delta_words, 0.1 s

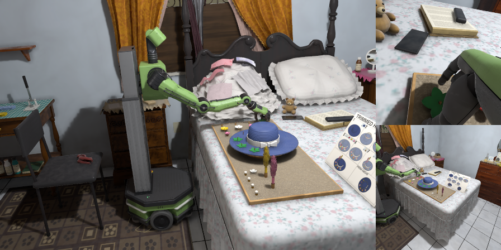R 461 831 2167, 14 93 35, 97 -5 -25, 44, tips 15 6 124, 15 87 125, 7 43 74, -10 40 66. Base. Camera 872, -3 36 93, 100 7 0

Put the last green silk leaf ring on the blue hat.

R left 2 near 1 tipaway 0 close 17t500512500i500487500m499500500r500500500 B500500500
